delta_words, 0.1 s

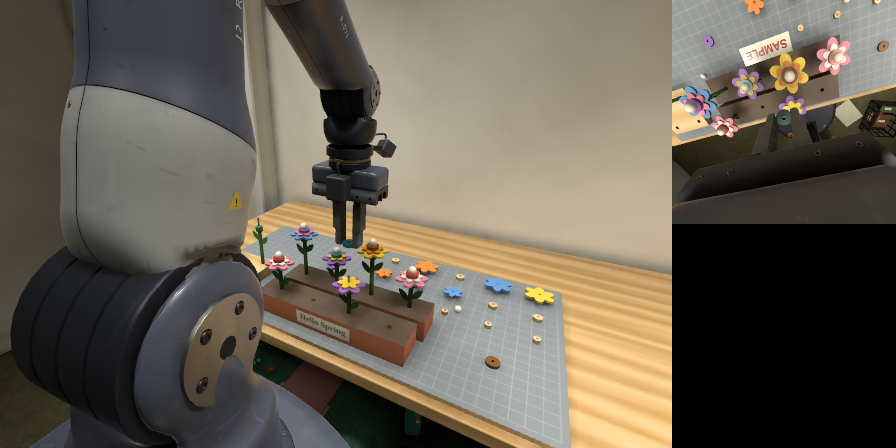R 18 236 495, -1 100 0, 86 1 -51, 21. Base. Camera 421, -1 39 92, 100 1 0

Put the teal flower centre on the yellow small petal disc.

R right 6 down 19 near 11 tipaway 0 close 7
